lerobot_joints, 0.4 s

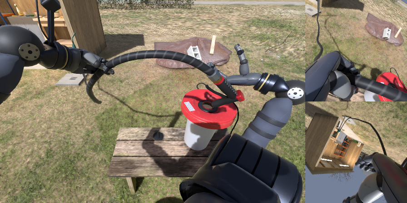R joints -2 32 95 123 -83 91 -13, 265 -576 1166, 77 -8 63, 64 19 -75, 85, tips 15 -3 124, 21 97 125, 4 97 125, -12 98 121, -28 97 106. L joints 87 -2 -59 80 73 -63 87, 507 -254 1154, -35 -78 -52, -94 29 20, 1, tips 2 -32 122, 21 -47 123, 3 -50 125, -11 -67 121, -20 -94 105. Torso joints 618. Head -45 39. Camera 115 -63 1340, 55 -55 -63, -70 -71 0
{"right_j1.pos": -1.6, "right_j2.pos": 32.5, "right_j3.pos": 95.0, "right_j4.pos": 123.4, "right_j5.pos": -82.6, "right_j6.pos": 90.6, "right_j7.pos": -12.6, "right_grip.pos": 88, "right_thumb_x.pos": 14.7, "right_thumb_y.pos": -3.0, "right_thumb_z.pos": 124.4, "right_index_x.pos": 21.2, "right_index_y.pos": 96.7, "right_index_z.pos": 125.5, "right_middle_x.pos": 3.9, "right_middle_y.pos": 97.0, "right_middle_z.pos": 125.0, "right_ring_x.pos": -12.5, "right_ring_y.pos": 97.7, "right_ring_z.pos": 121.4, "right_little_x.pos": -27.6, "right_little_y.pos": 97.3, "right_little_z.pos": 106.0, "left_j1.pos": 87.3, "left_j2.pos": -1.7, "left_j3.pos": -58.7, "left_j4.pos": 80.0, "left_j5.pos": 73.0, "left_j6.pos": -63.1, "left_j7.pos": 87.2, "left_grip.pos": 1, "left_thumb_x.pos": 2.2, "left_thumb_y.pos": -32.4, "left_thumb_z.pos": 122.0, "left_index_x.pos": 20.7, "left_index_y.pos": -47.3, "left_index_z.pos": 123.0, "left_middle_x.pos": 3.0, "left_middle_y.pos": -50.1, "left_middle_z.pos": 125.0, "left_ring_x.pos": -11.4, "left_ring_y.pos": -67.4, "left_ring_z.pos": 121.1, "left_little_x.pos": -20.3, "left_little_y.pos": -94.1, "left_little_z.pos": 104.5, "t1.pos": 617.6, "pan.pos": -44.8, "tilt.pos": 39.0}

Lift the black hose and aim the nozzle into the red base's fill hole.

{"right_j1.pos": -7.5, "right_j2.pos": 28.3, "right_j3.pos": 100.7, "right_j4.pos": 125.4, "right_j5.pos": -82.8, "right_j6.pos": 94.9, "right_j7.pos": 1.3, "right_grip.pos": 88, "right_thumb_x.pos": 14.8, "right_thumb_y.pos": -3.0, "right_thumb_z.pos": 124.5, "right_index_x.pos": 21.2, "right_index_y.pos": 96.9, "right_index_z.pos": 125.4, "right_middle_x.pos": 3.9, "right_middle_y.pos": 97.1, "right_middle_z.pos": 125.0, "right_ring_x.pos": -12.4, "right_ring_y.pos": 97.9, "right_ring_z.pos": 121.4, "right_little_x.pos": -27.7, "right_little_y.pos": 98.2, "right_little_z.pos": 105.9, "left_j1.pos": 92.2, "left_j2.pos": -1.6, "left_j3.pos": -62.6, "left_j4.pos": 80.6, "left_j5.pos": 75.3, "left_j6.pos": -62.4, "left_j7.pos": 96.9, "left_grip.pos": 0, "left_thumb_x.pos": 21.1, "left_thumb_y.pos": -79.8, "left_thumb_z.pos": 97.7, "left_index_x.pos": 19.4, "left_index_y.pos": -28.7, "left_index_z.pos": 112.9, "left_middle_x.pos": 5.2, "left_middle_y.pos": -35.8, "left_middle_z.pos": 117.4, "left_ring_x.pos": -12.4, "left_ring_y.pos": -62.3, "left_ring_z.pos": 120.0, "left_little_x.pos": -27.4, "left_little_y.pos": -80.0, "left_little_z.pos": 109.6, "t1.pos": 615.7, "pan.pos": -44.8, "tilt.pos": 39.0}
